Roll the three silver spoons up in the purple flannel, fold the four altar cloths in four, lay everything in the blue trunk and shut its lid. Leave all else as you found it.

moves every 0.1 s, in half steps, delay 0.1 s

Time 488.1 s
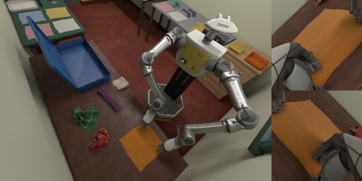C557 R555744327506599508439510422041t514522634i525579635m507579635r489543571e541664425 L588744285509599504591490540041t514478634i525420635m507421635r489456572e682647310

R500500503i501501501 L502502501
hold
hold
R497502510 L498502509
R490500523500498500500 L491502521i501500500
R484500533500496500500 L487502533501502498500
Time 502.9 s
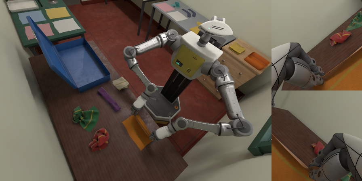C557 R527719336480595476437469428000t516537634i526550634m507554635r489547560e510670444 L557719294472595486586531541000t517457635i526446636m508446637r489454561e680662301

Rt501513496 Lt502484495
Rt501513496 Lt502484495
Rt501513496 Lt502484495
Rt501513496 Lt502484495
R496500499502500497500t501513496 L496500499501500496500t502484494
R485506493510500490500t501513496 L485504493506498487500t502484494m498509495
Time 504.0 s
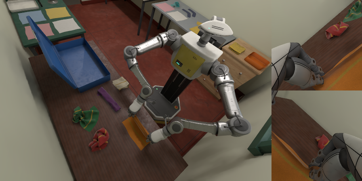C557 R522723333493599492434489426000t516537634i526550634m507554635r489547560e511666439 L552723291490599496589511545000t517456636i526446636m508446637r489454561e666653300

R479514488516502487500t501513497 L480514487508496481500t502484495
R480516490516502487500t501513496e514488473 L479516488509498482500t502484494
R482518491514502486500t501514496m500494498e515490471 L481516488509498482500t502484494
R480518490514500488500t501514496 L483516489506498482500t502484495
R482520491514500488500t501514496i498495498 L483518489506498482500t502484495
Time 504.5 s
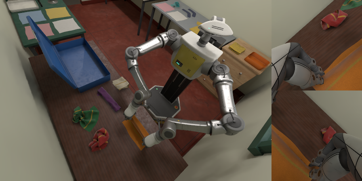C557 R517728329506600506433509426000t516537635i526551635m507553635r489547560e514663432 L548728287508600505588491547000t517456635i526446636m508446637r489454561e651650302

R482522491514502488500t501514496m499494497 L485520490508498483500t502484495
R482522491511502489500t502514496 L483520489507500485500t502484495
R482522494510502490500t502515496 L486522489506500487500t502484495e444510519
R487522494510502490500t502515496 L489522491506498487500t502484494e445514521
R488524496509502492500t502515496 L489522494504498488500t502484494e450518522
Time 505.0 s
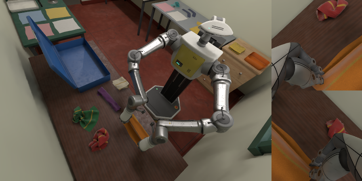C557 R513734327517597518434525429000t516538635i526551635m507552635r489547560e520664425 L544734284521597512585476546000t517456636i526445636m508446637r489454561e638651306

R490524497508502493500t502515495m499494497 L492524494503498490500t502484494e453522521
R491528498507502495500t502515495 L494526495503498492500t502484495
R493526499507502495500t502515495 L495526496503498492500t502484495
R493522502t502515495 L496520499502498494500t502484495
R496510505503500500500t502515495 L499510502t502484494
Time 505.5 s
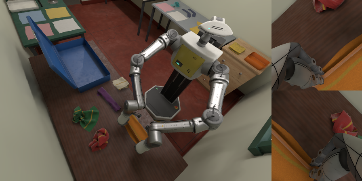C557 R512741325524594524435534432000t516538635i526551635m507552635r489547560e526668419 L542741283529594517582466546000t517456636i526446636m508446637r489454561e629656310

R498502506t502515495 Lt502484494
Rt502515496 Lt502484495
Rt502515496 Lt502484495
Rt502515495 Lt502484495
R501498506499500502500t501514495i498496498m499495497r500499500 L502498501499500502500t502486495i498508497m499508495
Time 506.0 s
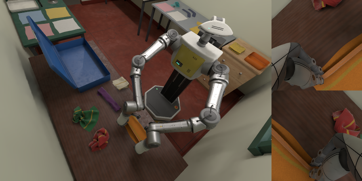C557 R511742325524594524435534433000t516538635i526551635m507552635r489547560e527668418 L542742283530594517582466547000t517456636i526446636m508446637r489454561e629656311

R502498504496500505500t501509497i499501500m499500499r500498504 L503496502496500505500t501492497i499503499m499502497r500501504
R502498504495500506500t501506499i500506501m500505500r500497508 L503494502495500506500t501496498i499500499m499500498r500502508
R502496504494500508500t500501499i501513502m500510500r500500508 L502496504495500506500t500501499i499494500m499495499r500501508
R500496503494500508500t501504500i501510501m500507501r500499506 L499496504497500508500t501497499i499497500m500499499r500501506
R500498503493500505500t500499500i501510499m500507501r500499504 L498496503495500509500t500500499i500493500m500496500r500501504
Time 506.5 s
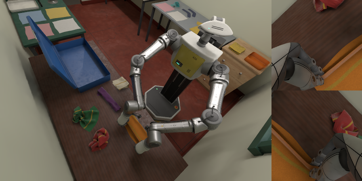C557 R511742325520596521433529432002t517540634i525558636m507559635r489545568e524668421 L542742283526596514583470548000t517457635i526443636m507443635r489455568e632656309

R499498502493500505500i500503499m500502500 L498494503495500509500i499497498m500498500
R499496502493500505500t499495500i500504500m500504500 L498496503497500508500t499505500i499495499m500495500
R497496500494500508500t500498500i500501500m500501500e500498500 L498496503495500506500t499503500i500499500m500498500
R497496500494500508500t499495500i500504500m500505500 L497496500495500506500t499505500i501497501m500495500
R498496499493500505500t500498500i500501500m500502500 L497496500495500509500
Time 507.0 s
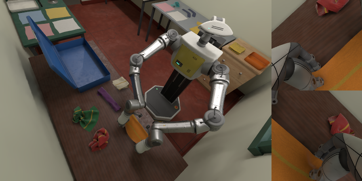C557 R510742324514598516432521430011t516537634i526565635m507564635r489543571e522668423 L540742283519598510585478549005t517460634i525438635m507439635r489457572e635656308

R497498500493500505500t499495500i500504500m500505500 L497496500495500509500t499506500i500495500m500494500
R497498500493500505500t500498500i500501500m500502500 L494496501497500508500t500502500i500498500m500498500
R496498499492500507500t499495500i500505500m500505500 L494498498495500506500t499504500i500496500m500496500
R491498498492500507500t499494500i500507500m500506500 L492498497494500508500t499506500i500494500m500494500
R488500496494500508500i500506500 L491500495495500509500t499509500i500492500m500492500
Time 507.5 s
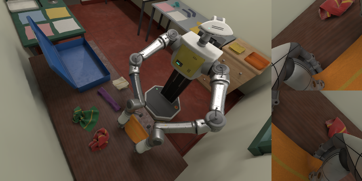C557 R509742323509599510431513429023t515531634i526570635m507570635r489543571e521669425 L538741281512599507586486549016t516466634i526433635m507432635r489457572e637657307

R486498492492500507500 L488498493494500511500
R485498490491500508500 L486498492494500511500
R483500492491500508500 L485498490495500509500t500501500
R485500493492500507500 L483500492495500509500
R485500493493500505500 L485500493494500508500e487510507
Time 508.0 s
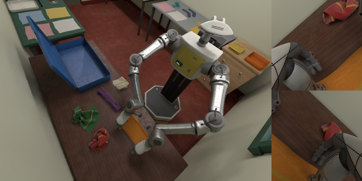C557 R505742320502600503430504428031t515527634i526575635m507574635r489543571e522671425 L534741278504600502587495550031t515473634i526426635m507426635r489457572e637661307

R487498494496500505500 L488500493495500506500
R491496495496500505500 L491494493
R494490498 L494492498
R494484501 L497482500499500502500
R496470502 L498470499
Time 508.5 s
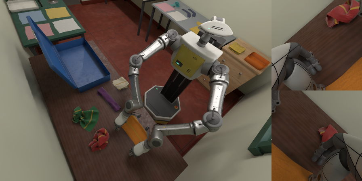C557 R501741317499600500430500428031t515527634i526575635m507574635r489543571e522671424 L531741276501600500587500550031t515473634i526426635m507426635r489457572e636660308

R498456503e495474496 L501456498
R498448503e494468498 L501448498
R496452505 L502454501
R501474506 L500474503
hold
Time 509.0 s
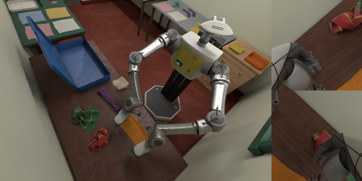C557 R500731318499600500430499428031t515527634i526575635m507574635r489543571e520665425 L531731275500600500587500550031t515473634i526426635m507426635r489457572e637654307

hold
hold
hold
hold
R502496504 L505496504
hold
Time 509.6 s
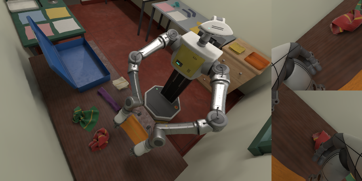C557 R501731318499600500430500428031t515527634i526575635m507574635r489543571e520665425 L531731275500600500587500550031t515473634i526426635m507425635r489457572e638654307

R502496501
hold
hold
R515490504498486499500 L518488494500502500500
R528484504498470499500t500499500i500501500m500501500 L535480482500506500500
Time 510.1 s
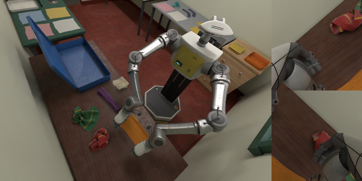C557 R501730317499600500431500428031t515527634i526575635m507574635r489543571e519664426 L532731275500600500587500550031t515473634i526426635m507425635r489457572e639654306

R535482504500464500500t500497500i500502500m500503500 L545474475500508500500
R534486502500464500500t500499500i500501500m500501500 L543476478500508500500
R533490500501464498500t500497500i500503500m500503500 L543478478500506500500
R530492501501464498500t500499500i500501500m500501500 L540480481500506500500
R531492499500464497500t500497500i500503500m500503500e499486502 L540480485500508500500e523480493
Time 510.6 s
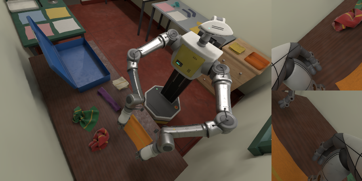C557 R509727317499600500457500410036t514525634i526577635m507577635r489543571e516662429 L542725268500600500590500544031t515473634i526426635m507425635r489457572e649649303

R531492499498464499500t500499500i500501500m500501500e500486497 L540480488501508498500
R530494501498466499500t500497500i500503500m500502500 L539482490501506498500
R531496499498466499500t500499500i500501500 L537484491500506500500
R531496496500464500500t500497500i500503500m500503500 L535486494500508500500
R529498495500464500500m500502500 L535488497500508500500
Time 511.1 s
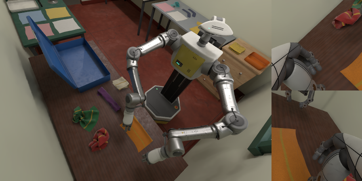C557 R517726316500600499488499401041t514522634i526580635m507580635r489543571e516659429 L552721264500600500592500538031t515473634i526426635m507425635r489457572e658644301

R529498495500464497500 L533490500500506500500
R528502497500464497500 L533490500500506500500
R527504495500464500500 L533490503500506497500
R527508495500464500500 L535490504501506498500
R526512493500464500500 L533490506500508500500
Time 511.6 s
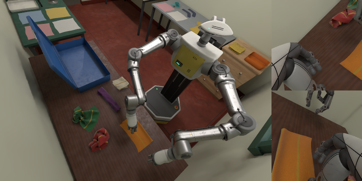C557 R525727314500600500521500402045t514520634i526582635m507582635r489543571e519660424 L561719264500600500595500533031t515473634i526426635m507425635r489457572e666642300

R529516492500464500500 L532492508500508500500
R526518493499466502500 L533494510500506500500
R525518491499464502500 L533494510500506500500
R525520491500464500500 L532494515500506500500
R525522491498466499500 L529496515501506498500
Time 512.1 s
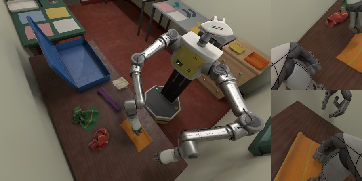C557 R531732311501600500551499414045t514520634i526582635m507582635r489543571e529666415 L569718265500600500596500527031t515473634i526426635m507425635r489457572e675640300

R518514496498478499500 L519498512
L507496508500502500500
L499496504
hold
hold
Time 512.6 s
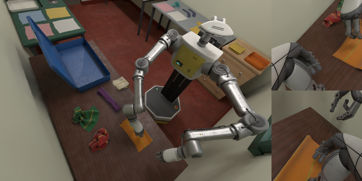C557 R534735309502600499562498422045t514520634i526582635m507582635r489543571e534668412 L572718267500600500597500524031t515473634i526426635m507425635r489457572e677640300

hold
hold
L500498503
hold
hold
R501506506
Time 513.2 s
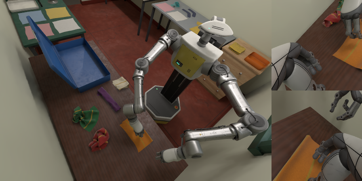C557 R534735309501600499562499421045t514520634i526582635m507582635r489543571e534668412 L572718266500600500597500524031t515473634i526426635m507425635r489457572e677640300

R501514506
R501520506499502502500 L500498503
R501518506
R501518506
R501518506
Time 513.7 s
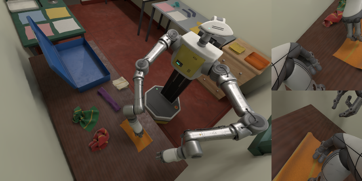C557 R534740309501600499561499421045t514520634i526582635m507582635r489543571e535670411 L572718266500600500597500524031t515473634i526426635m507425635r489457572e677640300

R503518505
R503516505
R502508504500500503500
R501502506
hold
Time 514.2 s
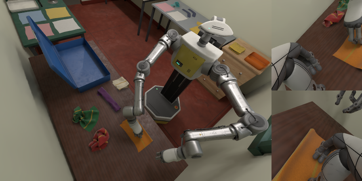C557 R534744309500600499561500421045t514520634i526582635m507582635r489543571e538672410 L572718266500600500597500524031t515473634i526426635m507425635r489457572e677640300

R502496507
hold
hold
R501500506
R501502506
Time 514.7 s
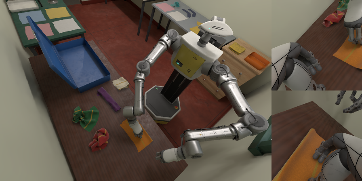C557 R533744309500600499561500421045t514520634i526582635m507582635r489543571e538672410 L572718266500600500597500524031t515473634i526426635m507425635r489457572e677640300

R503504505
R503506505
hold
hold
hold
R502504507m500501500
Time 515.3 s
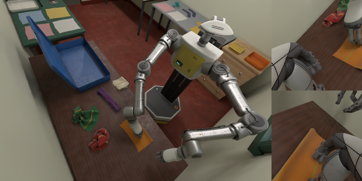C557 R534744309499600499561500421045t513520634i526581635m507581635r489543571e538672409 L573718266500600500597500524031t515473634i526426635m507425635r489457572e677640300

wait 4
Rt500501499
hold
Rm500501501
hold
Ri500499501m500499501
Rt501504501i500496500m500496500
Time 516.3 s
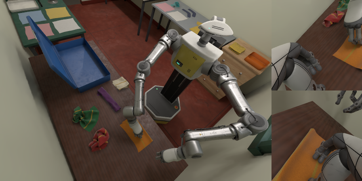C557 R534744309500600499561499421044t514520633i526581635m507581635r489543571e538673410 L573718266500600500597500524031t515473634i526426635m507425635r489457572e677640300

Ri500495500m500495500
Ri500494500m500495500
Rt501504500i500495500m500495500
R502506507t501505500i500495500m500495500
Ri500494500m500495500
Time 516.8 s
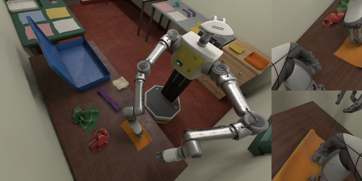C557 R534744309500600499561500421034t514523634i526575636m507574635r489543571e538673410 L573718266500600500597500524031t515473634i526426635m507425635r489457572e677640300

Rt501505500i500495500m500495500
R501504506t501506500i500494500m500495500
Ri500494500m500495500
Rt501506500i500494500m500495500
Rt501506500i500494500m500495500
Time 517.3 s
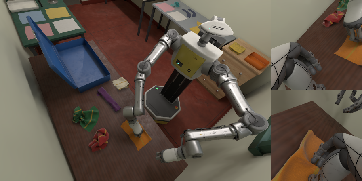C557 R534744309500600499561500421021t515528635i526567636m507566636r489543571e539672409 L573718266500600500597500524031t515473634i526426635m507425635r489457572e677640300

R501504508t501506500i500494500m500495500
Rt501506500i500494500m500494500
Rt501506500i500493500m500494500
Rt501507500i500493500m500494500
R502504507t501507500i500493499m500494500
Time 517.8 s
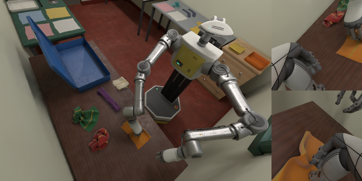C557 R534744309500600499561500421005t516536635i526557636m507558636r489543571e538672409 L573718266500600500597500524031t515473634i526426635m507425635r489457572e677640300

Rt501507499i499493498m500494499
Rt501507498i499496498m500497498
Rt502514496i498493498m499494497r500500498
Rt502521493i497491496m499491495r500500497
Rt502522492i496489496m499490495r500500497
Rt502522492r500500497
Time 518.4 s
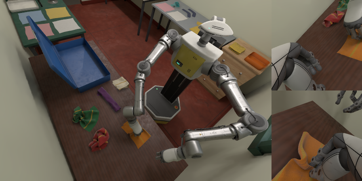C557 R533744309499600499561500421000t516538635i526553635m508555636r489543569e538672409 L572718266500600500597500524031t515473634i526426635m507425635r489457572e677640300

Rt502522492r500500497
Rt503522492r500500497
Rt503522492r500500497
Rt503522492r500501497
Rt503522492r500501497
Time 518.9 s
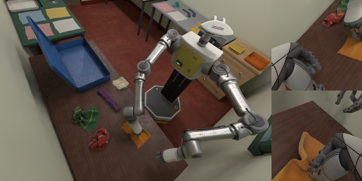C557 R534744309499600499561500421000t516538635i525553635m508555636r489544564e538672409 L573718266500600500597500524031t515473634i526426635m507425635r489457572e677640300

Rt503522492
Rt503522492r500501498
Rt503522492
R501498506t502522492r500501499
R502498507t502520493i498491496m498491495r500502499
R501498508t502519494m498492496
R501494508t502519494i498492497
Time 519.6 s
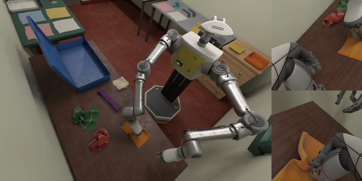C557 R534744309500600499561500421000t516538635i525552635m508555636r489547560e538672410 L572718266500600500597500524031t515473634i526426635m507425635r489457572e677640300

R501490508t502519494
R501486508t502519494
R501482508t502518494
R501480508t502518494i498493497
R502480507t502518494
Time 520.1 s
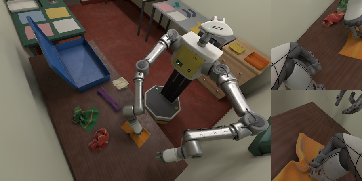C557 R533742310500600499561500421000t516538635i526552635m508555636r489547560e535671412 L572718266500600500597500524031t515473634i526426635m507425635r489457572e677640300

R502478507t502518494
R501476506t502518495
R499472507t502518494
R502470507t502518494
R502468507t502518494
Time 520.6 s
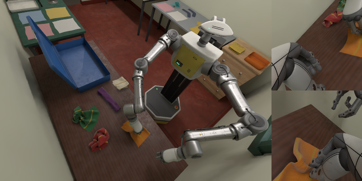C557 R533736310500600499561500421000t516538635i526551634m508555636r489547560e531669414 L572718266500600500597500524031t515473634i526426635m507425635r489457572e677640300

R502466507t502518494
R502466507t502518494
R501464506t502518494
R501464506t502518494e498478496
R504462508t502518494
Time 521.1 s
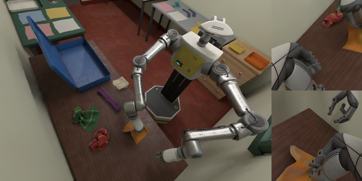C557 R533728311500600499561500421000t516538635i526551634m508555636r489547560e528664416 L572718266500600500597500524031t515473634i526426635m507425635r489457572e677640300

R504462511t502518494
R504458511t502518495
R506458512t502518495
R506456515t502518494
R507456513t502518494
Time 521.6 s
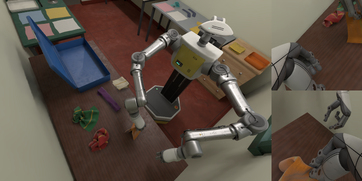C557 R534718313499600499561500421000t516538635i526551634m508555636r489547560e524659419 L572718266500600500597500524031t515473634i526426635m507425635r489457572e677640300

R506456512t502518494
R505472509t502518494
R502488507t502518494
Rt502518494
Rt502518494
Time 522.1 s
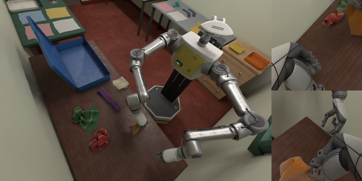C557 R535711314500600499561500421000t516538635i526551634m508555636r489547560e522656420 L573718266500600500597500524031t515473634i526426635m507425635r489457572e677640300

Rt502518494
Rt502518494
Rt502518494
Rt502518494
Rt502518494
